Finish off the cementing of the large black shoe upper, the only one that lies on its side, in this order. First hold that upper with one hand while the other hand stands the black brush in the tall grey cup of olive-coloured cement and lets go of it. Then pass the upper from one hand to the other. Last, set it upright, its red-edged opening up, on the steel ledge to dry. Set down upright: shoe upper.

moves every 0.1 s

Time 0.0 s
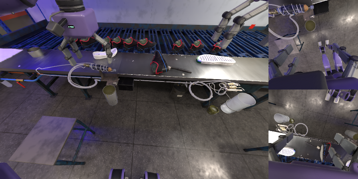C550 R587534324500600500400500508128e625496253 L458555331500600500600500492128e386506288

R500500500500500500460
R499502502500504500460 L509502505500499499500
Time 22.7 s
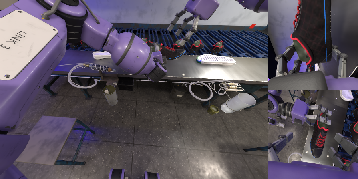C551 R554549374462593503502497600128e601513293 L530576385508518598524595480100e458514320

R506524531498496489500 L518497499511499512500e542499495
R505520524498497491500 L517499498511499513500
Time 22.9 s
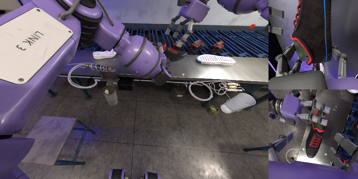C551 R555554381470595499498500600128e591514300 L535576385506511599514598489100e468514319

R504510514 L516497499510499511500
L512499499508499508500
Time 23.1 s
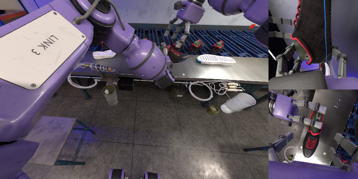C551 R556557384473596498496501600128e585514303 L538576385504503600505600497100e475516317

L507499499504499504500
hold
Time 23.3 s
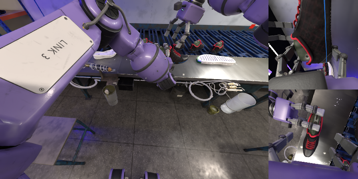C550 R556557384474596498496501600128e585514303 L540576385503499600500600501100e478517317

L499499499
hold
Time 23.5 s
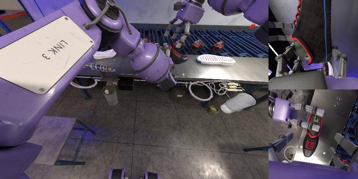C551 R556557384474597499496500600128e585514303 L540576385503500600500600500100e478517317

R499502500
R497510500
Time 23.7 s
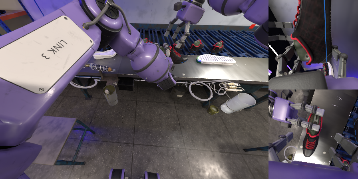C551 R556557384474597499497500600128e585514303 L540576385503500600500600500100e478517317

R494519499501500499500 L500499500
R493528499
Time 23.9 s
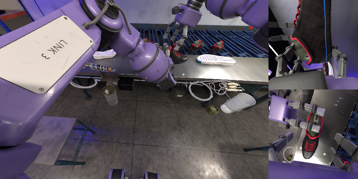C551 R555562384475597499496500600128e587516303 L540576385503500600500600500100e478517317

R492532499
R492530499
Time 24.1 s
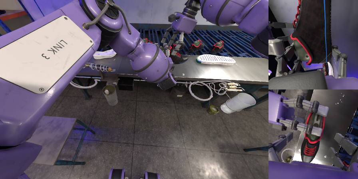C551 R553569384475597499496500600128e588520303 L540576385503500600500600500100e478517317

R494523500
R495517500
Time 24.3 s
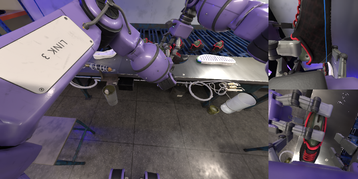C551 R552574384475597499497500600128e588522303 L540576385503500600500600500100e478517317

R496514499
R496513499
